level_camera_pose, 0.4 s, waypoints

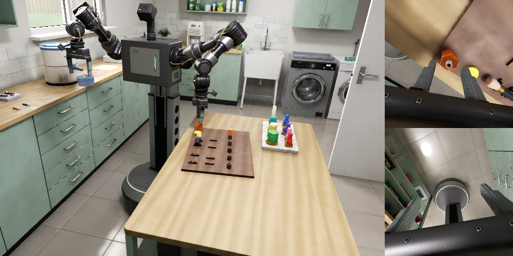R -555 342 1442, 0 100 0, -92 0 40, 110. L 63 583 1478, 0 100 0, 27 0 -96, 46. Base. Camera 665, 1 40 92, 100 -3 0
R361585610500600500408500540110 L516646619500600500527500404046 B500500500

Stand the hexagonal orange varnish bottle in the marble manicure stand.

L516655619500600499527500404046
